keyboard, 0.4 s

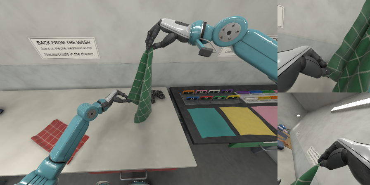R 40 116 384, -64 71 30, -61 -71 35, 0, tips 10 44 123, 21 46 124, 5 54 127. L -61 407 392, 85 49 19, 11 18 -98, 0, tips 14 -39 125, 21 -48 125, 6 -47 126. Base. Head 0 42. Camera 1501, 0 67 74, 100 0 0

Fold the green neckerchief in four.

R> d27 f25 w14 k5 e11 l2 L> a50 r19 w13 i2 q1 j12
